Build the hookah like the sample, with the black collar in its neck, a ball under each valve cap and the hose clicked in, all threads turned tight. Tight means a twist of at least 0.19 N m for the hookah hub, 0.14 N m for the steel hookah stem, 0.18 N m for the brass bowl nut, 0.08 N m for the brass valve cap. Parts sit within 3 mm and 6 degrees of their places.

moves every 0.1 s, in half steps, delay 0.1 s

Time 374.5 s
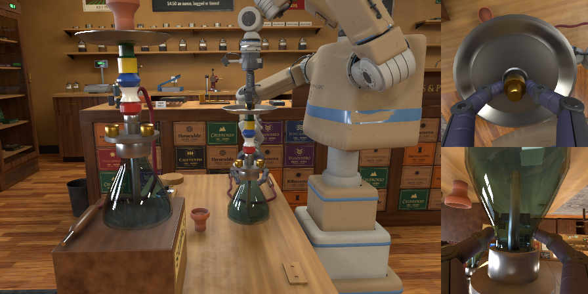C512 R523585497486546413599500484050t500467645i500533646e534526609 L523522495500600500536500593023t500520645i500481646e560436449

L505500496498616501500e491504505
L505500496498608501500
L506500498499598498500
L505500496499560498500
L505500496500524500500
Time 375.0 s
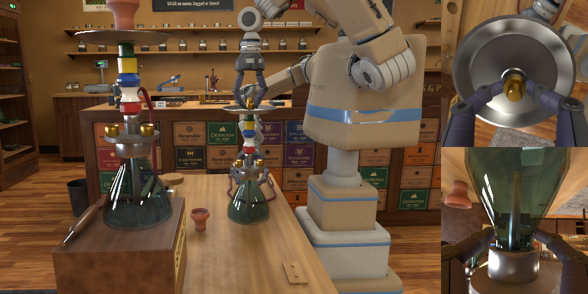C512 R523585497486546413599500484050t500467645i500533646e534526609 L523522495500600500596500526023t500520645i500481646e561435450

L505500496
hold
L503496497500500500500
hold
hold
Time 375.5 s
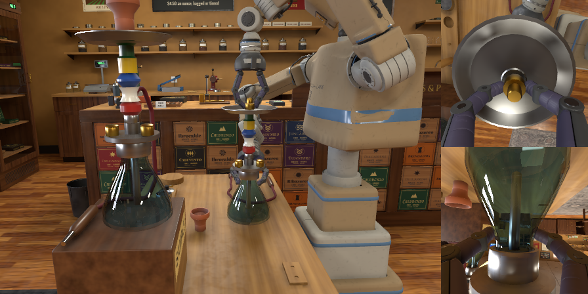C512 R523585497486546413599500484050t500467645i500533646e534526608 L523522495499600500598500521023t500520645i500481646e561435450

hold
L503496497500500500500
hold
hold
hold
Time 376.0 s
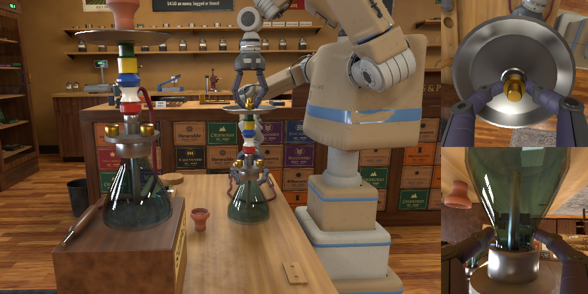C512 R523585497486546413599500484050t500467645i500533646e534526608 L523522495500600500598500521023t500520645i500481646e561435450

Li500530486
L503500497t500489496i500515495
L505500496500498500500t500501500i500500501
L505500496t500502500i500498500
L505500496500498500500t500504500i500496500
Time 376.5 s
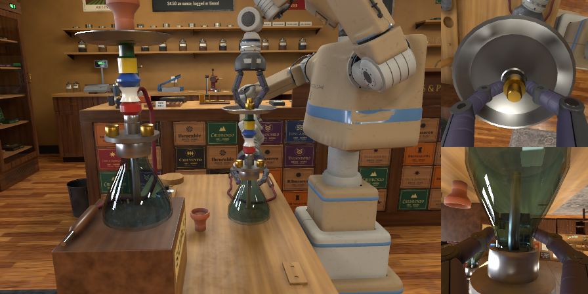C512 R523585497486546413599500484050t500467645i500533646e534526608 L523522495500600500598500522026t500521646i500479647e561435450

Lt500506500i500495499
Lt500505500i500495499
L502498499t500502501
Li500499500
hold
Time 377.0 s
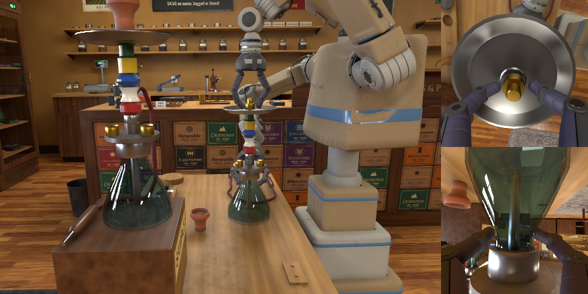C512 R523585497486546412599500484050t500467645i500533646e534526608 L523523495500600500597500523037t500527646i500473646e561435450

hold
L502496499500482500500
L503496497500454500500
L504496499500422500500
L504498499500398500500
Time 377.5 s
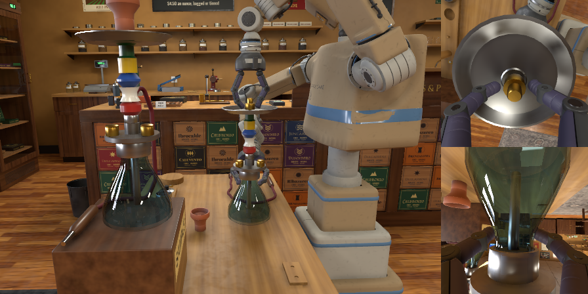C512 R523585497486546412599500485050t500467645i500533646e534526608 L523522495500600500590500543036t500527646i500473646e560436449

L502498499500384500500
L502498499500378500500
L502496499500378500500
L503498497500380500500
L503498497500380500500
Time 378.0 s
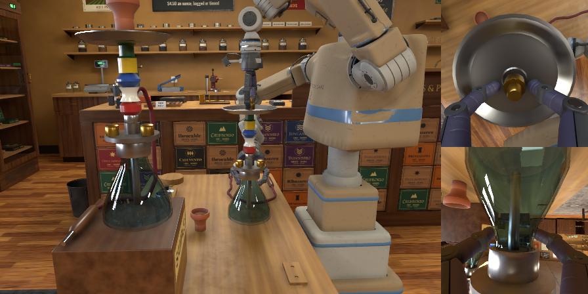C512 R523585497486546412599500485050t500467645i500533646e534526608 L523522495500600500508500600036t500527646i500473646e554440447

L503498500500380500500
L503498500500380500500e484514500
L502498499500378500500
L503498497500378500500
L504498499500380500500e493506501
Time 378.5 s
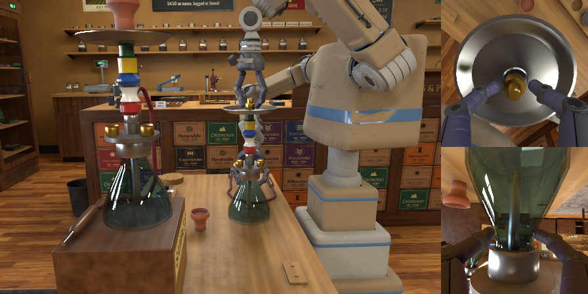C512 R524585497486546412599500485050t500467645i500533646e534526608 L523522495500600500416500554036t500527646i500473646e549444445

L504500499500378500500
L504498499500376500500e501500504
L502498499500378500500e501500504
L502498499500380500500e502498506
L502498499500380500500e500498503
